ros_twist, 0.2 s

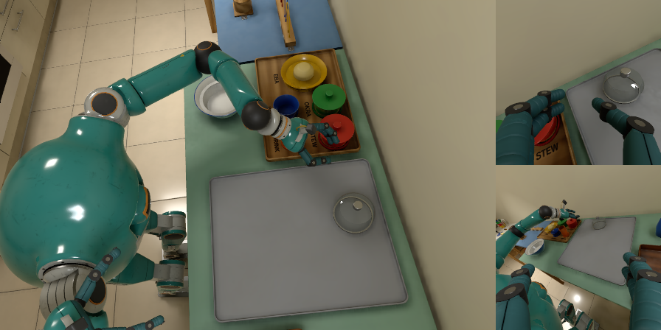R 244 -250 1125, 65 58 -50, 49 -82 -30, 126, tips 0 -75 146, 12 74 147, -12 74 147. L 684 96 951, 79 -18 -58, -38 -89 -25, 39, tips 0 29 145, 12 -27 146, -12 -28 146. Base. Camera 516 -348 1761, -6 46 -88, 99 -6 -10

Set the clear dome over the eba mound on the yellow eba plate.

right_twist: {linear: {x: 0.000, y: 0.000, z: 0.000}, angular: {x: 0.00, y: 0.00, z: 0.00}}
right_gripper: {position: 0.126}
right_thumb: {thumb_x: 0.000, thumb_y: 0.000, thumb_z: 0.000}
right_index: {index_x: 0.000, index_y: 0.000, index_z: 0.000}
right_middle: {middle_x: 0.000, middle_y: 0.000, middle_z: 0.000}
left_twist: {linear: {x: 0.019, y: -0.232, z: 0.002}, angular: {x: 0.04, y: -0.09, z: -0.38}}
left_gripper: {position: 0.039}
left_thumb: {thumb_x: 0.000, thumb_y: 0.000, thumb_z: 0.000}
left_index: {index_x: 0.000, index_y: 0.000, index_z: 0.000}
left_middle: {middle_x: 0.000, middle_y: 0.000, middle_z: 0.000}
cmd_vel: {linear: {x: 0.000, y: 0.000}, angular: {z: 0.00}}
